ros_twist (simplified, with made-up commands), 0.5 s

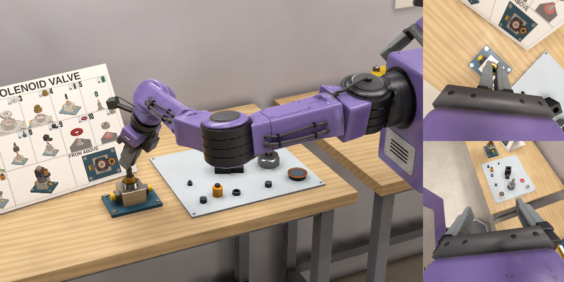R 304 29 1173, 19 72 -67, 98 -13 14, 94. L 448 652 960, 36 28 -89, 62 -79 0, 11. Base. Camera -1035 912 1782, 85 -27 -46, -31 -95 -2

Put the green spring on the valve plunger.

right_twist: {linear: {x: 0.000, y: 0.000, z: 0.000}, angular: {x: 0.00, y: 0.00, z: 0.00}}
right_gripper: {position: 0.094}
left_twist: {linear: {x: 0.000, y: 0.000, z: 0.000}, angular: {x: 0.00, y: 0.00, z: 0.00}}
left_gripper: {position: 0.057}
cmd_vel: {linear: {x: 0.000, y: 0.000}, angular: {z: 0.000}}
